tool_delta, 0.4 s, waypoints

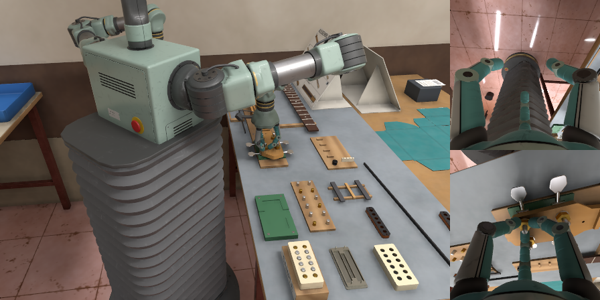R 129 656 1032, 4 100 0, 62 -3 78, 15, tips 0 -16 146, 13 8 146, -14 8 146. L -283 521 1396, 1 100 0, 76 0 64, 80, tips 0 48 147, 42 -24 146, -41 -24 146. Base. Camera 709, -1 55 84, 100 2 0

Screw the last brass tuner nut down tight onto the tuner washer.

R501500501499499512485t500515492i481489488m520489487 L500500500500500500499t500500500i500500500m500500500 B500500500
